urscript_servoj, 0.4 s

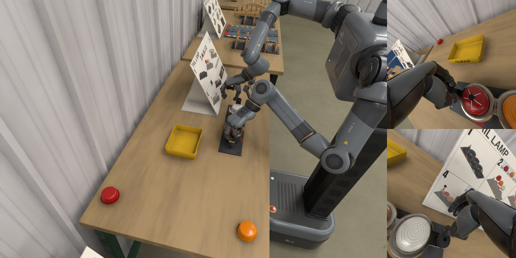R joints 87 46 -100 106 -132 67 -74, 517 -58 74, 0 1 -100, 98 -20 0, 34, tips 15 23 123, 26 74 124, 6 74 124, -13 41 67. L joints 3 26 -33 122 -13 -104 78, 472 217 81, -1 0 -100, -71 -71 1, 18, tips 15 -30 123, 25 -62 124, 6 -67 126, -13 -40 61. Torso joints 705. Base. Camera 485 962 767, 15 -72 -68, -97 -23 3
servoj([1.5148, 0.8101, -1.7455, 1.8464, -2.3115, 1.1717, -1.2992]) # right
rq_move(164) # right
set_thumb([0.015, 0.023, 0.123]) # right
set_index([0.026, 0.074, 0.124]) # right
set_middle([0.006, 0.074, 0.124]) # right
set_ring([-0.013, 0.041, 0.067]) # right
servoj([0.0520, 0.4495, -0.5738, 2.1239, -0.2345, -1.8065, 1.3591]) # left
rq_move(208) # left
set_thumb([0.015, -0.030, 0.123]) # left
set_index([0.025, -0.062, 0.124]) # left
set_middle([0.006, -0.067, 0.126]) # left
set_ring([-0.013, -0.040, 0.061]) # left
set_torso([0.705])
set_base([0.000, 0.000, 0.0000])

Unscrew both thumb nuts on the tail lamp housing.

servoj([1.5189, 0.7725, -1.7342, 1.8681, -2.3147, 1.2177, -1.2578]) # right
rq_move(175) # right
set_thumb([0.017, 0.027, 0.123]) # right
set_index([0.026, 0.070, 0.124]) # right
set_middle([0.006, 0.069, 0.124]) # right
servoj([0.0689, 0.4223, -0.5807, 2.1089, -0.2654, -1.8586, 1.3963]) # left
rq_move(249) # left
set_thumb([0.017, -0.038, 0.121]) # left
set_index([0.025, -0.059, 0.123]) # left
set_middle([0.006, -0.054, 0.121]) # left
set_ring([-0.013, -0.041, 0.058]) # left
set_base([0.000, 0.000, 0.0027])
